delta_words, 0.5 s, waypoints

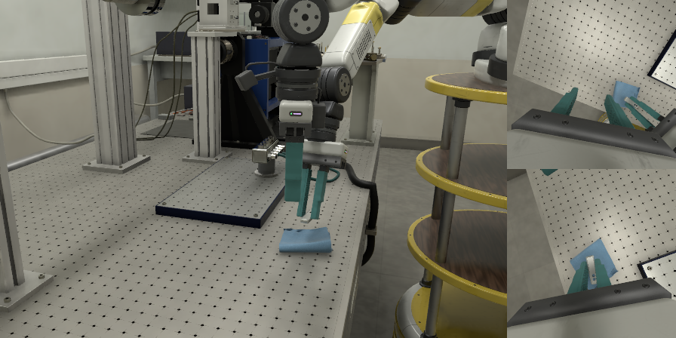R 114 350 851, -15 93 -34, -90 1 43, 17. L 67 244 705, 0 100 0, 10 0 100, 60. Camera 395, 0 29 96, 100 -1 0

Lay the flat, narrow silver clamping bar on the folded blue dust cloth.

R left 5 down 15 near 8 tipaway 1 cw 1 close 17 L right 0 tipaway 0
